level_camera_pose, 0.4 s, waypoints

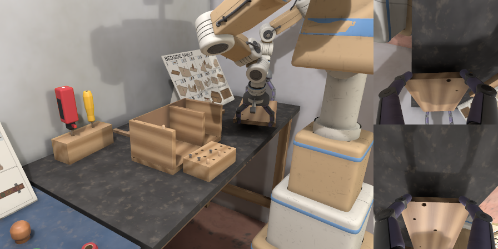R 349 379 1341, -6 98 -18, 96 0 -29, 100, tips 0 -59 146, 0 57 147. L 259 384 1036, 12 92 38, -96 0 29, 100, tips 0 59 146, 0 -58 147. Base. Camera 430, 0 36 93, 100 0 0
R587595585494598482596500471100t500500500i500500500 L565596509512592538404500529100t500500500i500500500 B500500500

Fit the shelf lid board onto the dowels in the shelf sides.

R586593583494598480596500471099i500501499 L565594511512591540404500529098t500499500i500502500
